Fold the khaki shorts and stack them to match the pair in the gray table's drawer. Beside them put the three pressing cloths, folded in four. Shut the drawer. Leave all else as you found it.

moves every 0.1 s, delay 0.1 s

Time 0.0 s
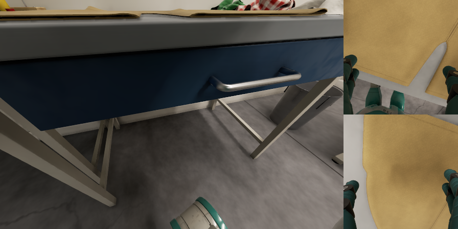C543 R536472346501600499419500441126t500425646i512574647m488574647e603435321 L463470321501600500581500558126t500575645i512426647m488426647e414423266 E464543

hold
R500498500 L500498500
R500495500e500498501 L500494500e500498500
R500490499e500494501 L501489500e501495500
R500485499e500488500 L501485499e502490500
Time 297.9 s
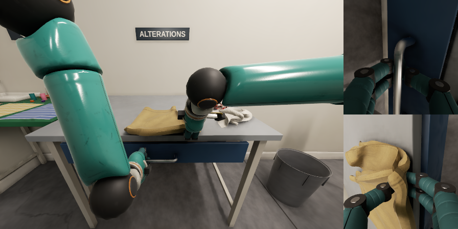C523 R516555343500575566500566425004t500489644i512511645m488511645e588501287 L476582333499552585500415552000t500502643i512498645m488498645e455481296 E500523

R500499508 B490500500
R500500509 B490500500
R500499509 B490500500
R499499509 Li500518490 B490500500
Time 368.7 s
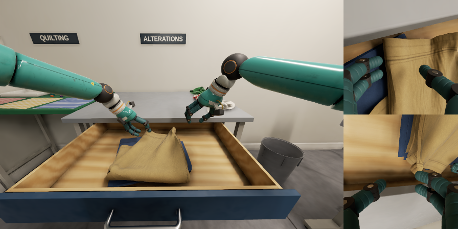C523 R525554360466587535408475470044t500469646i512530647m488530647e591511281 L467573369550583525584460465056t500537645i512464646m488464647e415492291 E500523

hold
L500501501t500499500
L501505503
L503510504m500501500
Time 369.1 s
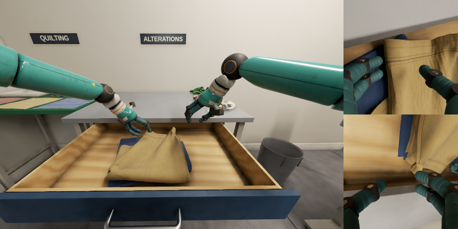C523 R525554360466587535408475470044t500469646i512530647m488530647e591511281 L467574370550583525585460465055t500537645i512464646m488464647e416493291 E500523

L504513504i500501500
L503512504t500496500i500504500m500504500
L503507503i500503500m500503500
L502504501t500489498i500509499m500508499
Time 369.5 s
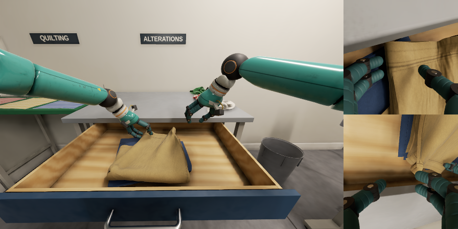C523 R525554360466587535408475470044t500469646i512530647m488530647e591511281 L468578371550583525585460465050t500534645i512467647m488468646e422498291 E500523

L502504500t500480495i500515497m500514497
Lt500478494i500517496m500516496
L502502500t500479493i500518495m500518496
L501502500t500482493i500518495m500517495
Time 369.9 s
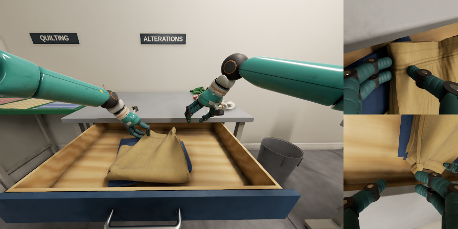C523 R525554360466587535408475470044t500469646i512530647m488530647e591511281 L469580371550583525585460465012t500512640i512483643m488484643e424498291 E500523

L502502500t500486495i500514496m500514496
L502502500t500489496i500512497m500512497
L502502500t500489496i500512496
L501502500t500488496i500513496m500512497
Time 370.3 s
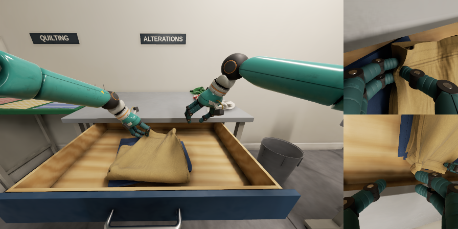C523 R525554360466587535408475470044t500469646i512530647m488530647e591511281 L470580371550583525585460465000t500506639i512489643m488490642e425499291 E500523

Lt500488495i500514495m500512496
hold
L501501500t500487494i500515494m500513495
Lt500486493i500516494m500514495
Li500516493
Lt500484492m500514494
Li500516493m500514494
hold
Li500517492m500515493
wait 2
L498500500500499499500
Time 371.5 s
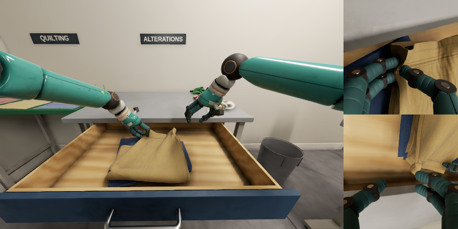C523 R525554360466587535408475470044t500469646i512530647m488530647e591511281 L470580371550583525585460465000t500506641i512489645m488491644e425499291 E500523

L495498500500498498500
L492497500499498497500t500483491
L490496500499497497500
L488497499500496497500
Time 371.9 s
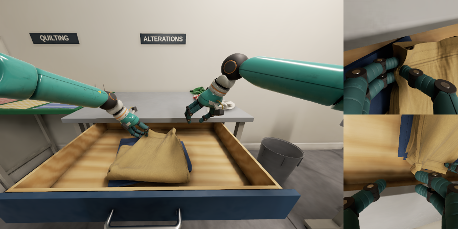C523 R525554360466587535408475470044t500469646i512530647m488530647e591511281 L468579371552582526584457467000t500506641i512489645m488491644e421499290 E500523

L486498499500495497500i500518492m500516493
L484499500500494498500
L483499500500493498500
L483499499500494498500
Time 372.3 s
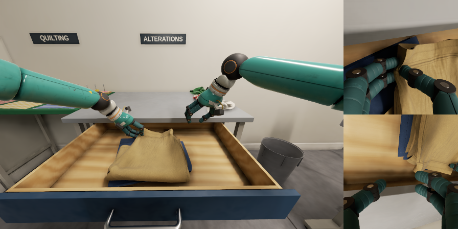C523 R525554360466587535408475470044t500469646i512530647m488530647e591511281 L461578371552580530585454474000t500506641i512490646m488491645e414498288 E500523

L483499499500494498500
L483500499500494498500i500518491
L484501497500494498500
L485501496500494498500
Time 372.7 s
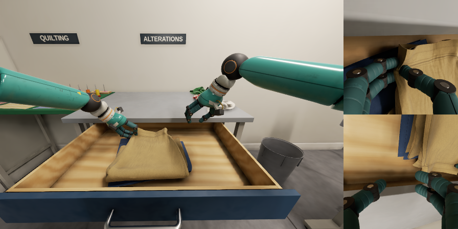C523 R525554360466587535408475470044t500469646i512530647m488530647e591511281 L454578371552578535586451482000t500506641i512490646m488491645e407498285 E500523

L485501496500495498500
L485501497500495498500
L486501497500495498500
L491500498
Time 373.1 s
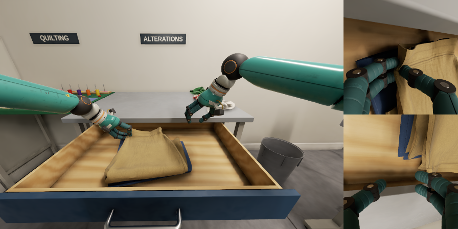C523 R525554360466587535408475470044t500469646i512530647m488530647e591511281 L448579369551577539585449489000t500506641i512490646m488491645e401498282 E500523

hold
hold
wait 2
L497501498500499499500
L494502495500498499500
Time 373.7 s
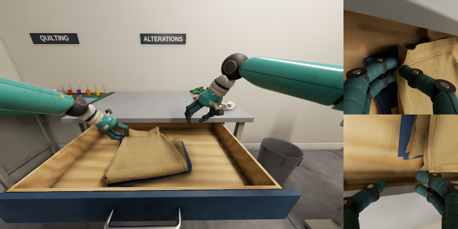C523 R525554360466587535408475470044t500469646i512530647m488530647e591511281 L446579369551576540585448491000t500506641i512490646m488491645e400498281 E500523

L493503494500497499500
L494503495
L494503495500498499500
L494502495t500483491
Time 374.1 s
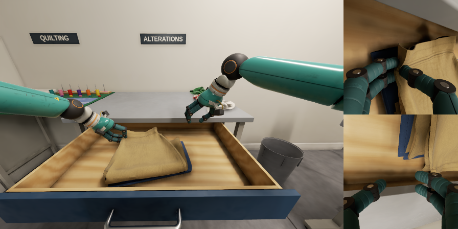C523 R525554360466587535408475470044t500469646i512530647m488530647e591511281 L443580367551576542585447494000t500506641i512490646m488491645e397498279 E500523

L496502497500499500500m500516492
L499501499500499500500
Lm500517492
hold
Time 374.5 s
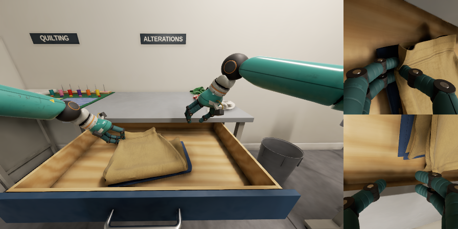C523 R525554360466587535408475470044t500469646i512530647m488530647e591511281 L442580366550575543584446495000t500506641i512490646m488491645e396498278 E500523

hold
L502498500
L503497500t500489495i500513494m500511495
L500497500t500504501i500500499m500498499
L495498499t500511504i500495501m500493502
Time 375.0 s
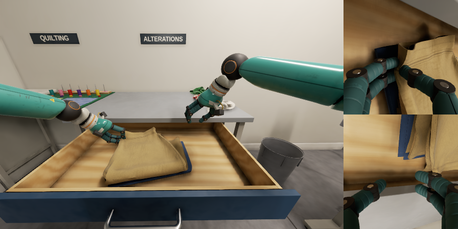C523 R525554360466587535408475470044t500469646i512530647m488530647e591511281 L443580366550575543584447495000t500506642i512489646m488491645e396497278 E500523

L488497499t500518504i500488501m500486501
L481497498t500518503i500487501m500486502e492497495
L478497497t500510501i500492500m500492500e491497494
L479496497t500502500i500498500m500498500e491497493
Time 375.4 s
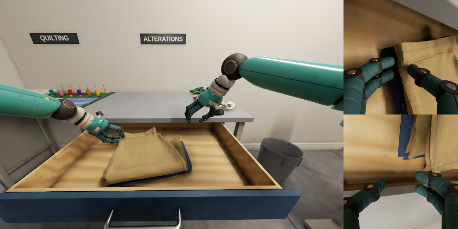C523 R525554360466587535408475470044t500469646i512530647m488530647e591511281 L436578365550575543584447495029t500524646i512478647m488478647e392496276 E500523

L483490496
L487484494
L490480494
L493480493500499501500
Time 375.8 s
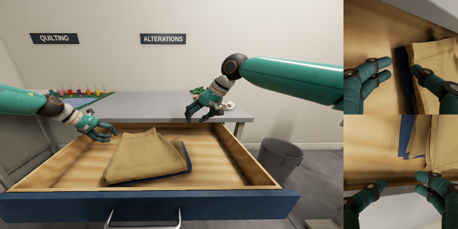C523 R525554360466587535408475470044t500469646i512530647m488530647e591511281 L429573363550575543584447495029t500524645i512478647m488478646e387491273 E500523

L500480489497494504500
L508480485495489506500
L511482483495488506500
L510484484495488505500e512447515
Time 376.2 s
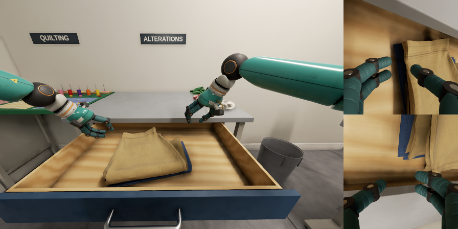C523 R525554360466587535408475470044t500469646i512530647m488530647e591511281 L430565358540580544588452507029t500524645i512478647m488478646e384473275 E500523

L508486485494489505500e520447517
L507487486494490505500e522456515
L507488487495490505500e517468509
L507487487495490505500e508479502
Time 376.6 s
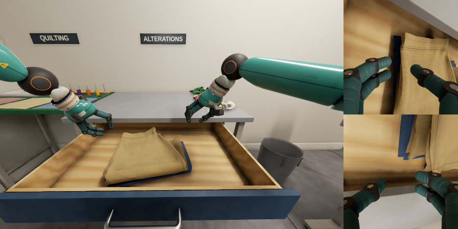C523 R525554360466587535408475470044t500469646i512530647m488530647e591511281 L434559351527586543589460523029t500524645i512478647m488478646e392454280 E500523

L508486485494488506500e500488497
L511482483494486507500
L509485487496489505500
hold
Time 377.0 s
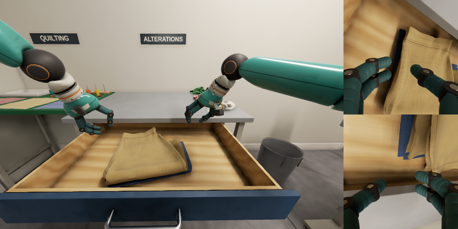C523 R525554360466587535408475470044t500469646i512530647m488530647e591511281 L438552344512591540586471541029t500524645i512478647m488478646e393449280 E500523

hold
hold
R505493489497502498500t500499500i500502500m500501500 L511502484502501502500t500498500i500502500m500501500
R510487478494503496500t500492500i500508500m500508500 L523504469504503504500t500496499i500503499m500503499
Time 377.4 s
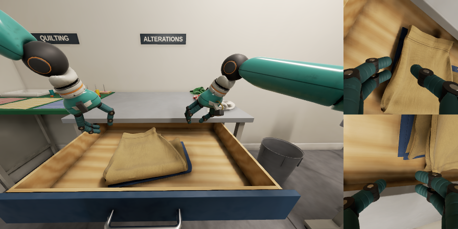C523 R526554359466588534407476471044t500469646i512530647m488530647e592510281 L438551343510591540586472543029t500524645i512478647m488478646e393449279 E500523

R512485474493503496500i500508500 L528505463505503505500t500488496i500509497m500509497
R511486474493503496500 L528505464506503505500t500495500i500505500m500504500
R510486474493503496500 L528505464506503504500m500502501e508514509
R510486474493502496500 L528505464505504504500t500502501i500499501m500499501e512513512
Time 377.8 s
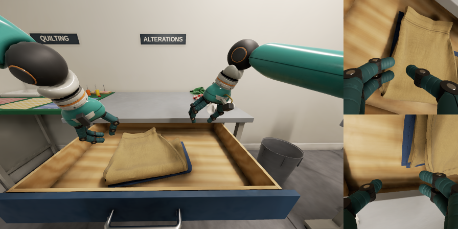C523 R531547348473593527405479478058t500461646i512537647m488537647e597508279 L450553328505588547590475537015t500516644i512484646m488483645e394454282 E500523

R511485474493502496500 L527505464505504504500t500491497i500507498m500507498e518516515
R511485474493503495500 L527505464506503504500t500496500i500504500m500504500e522519517
R511486474493503495500 L527506464505503505500t500498501m500503501e530521520
R511485475493503496500 L527505465505503505500t500500502i500502501m500502501
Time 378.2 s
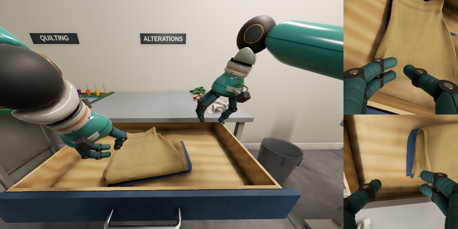C523 R536541336481596519403484484059t500461646i512537647m488538647e602504278 L462555312502584554593478530007t500512644i512488646m488487645e403461289 E500523

R511487474492503496500 L526506464505503505500t500499501m500503501
R511485474493503496500e511486500 L524505465506503504500t500496499i500504499m500504499
R510485474493503496500e515476500 L518507467506504504500t500499500i500501500m500502500
R511486474493502496500e516470501 L511509469506505505500t500495498i500504499m500504499
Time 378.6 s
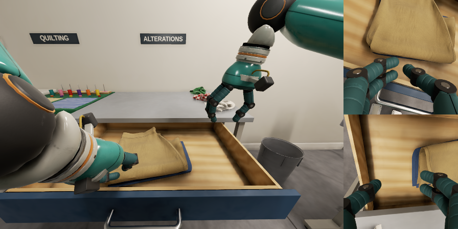C523 R541534324487599509401488490059t500461646i512537647m488538647e607498278 L473557296500580561595482524004t500511645i512490646m488490646e420475296 E500523

R511486475493502496500e516468500 L507511471506505505500t500501501i500499501m500499501e534532503
R511487474493503496500e514468499 L505513474506504504500t500496499i500503499m500503499e537528501
R511485475493503496500e512470498 L503516483504503502500t500502502i500498501m500499501e533517500
R511486474492503496500e510474497 L501522492502501501500t500502501e520515498
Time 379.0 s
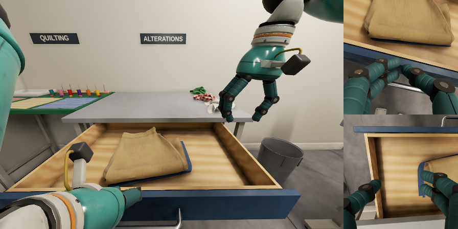C523 R546528313494600500400494495059t500461646i512537647m488538647e614484277 L476562284499574567598486516000t500508644i512492646m488491646e435486297 E500523

R510486474492503496500e509476497 L500525497i500498501e509516496
R509486476494503496500e508477496 L499524499e508512497
R506492485496502497500e505486498 L499515499e507505499
L500505500
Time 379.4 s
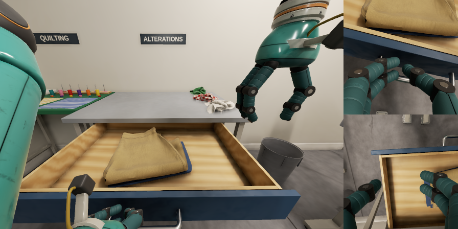C523 R550522302500600491400500499059t500461646i512537647m488538647e617475276 L476573283499573568598487516004t500511646i512490647m488490647e439491296 E500523

hold
hold
hold
hold
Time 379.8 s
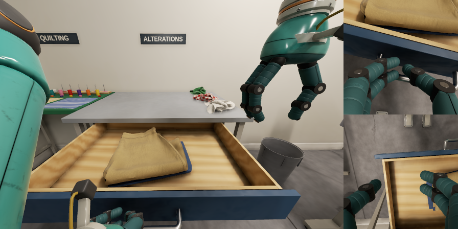C523 R551522302501599490400500500059t500461646i512537647m488538647e617475276 L476573283499573568598487516004t500511646i512490647m488490647e439491296 E500523

L500500505
L500500509
L500500512
L500501514
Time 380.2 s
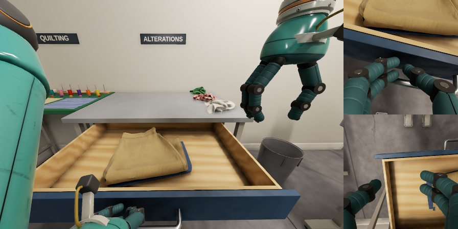C523 R551522302500599490400500500059t500461646i512537647m488538647e617475276 L476573286499574568598487516004t500511646i512490646m488490647e438489296 E500523

L500500521
L500500531
L500500539502501501500
L500500544503501501500i500499502e494479504
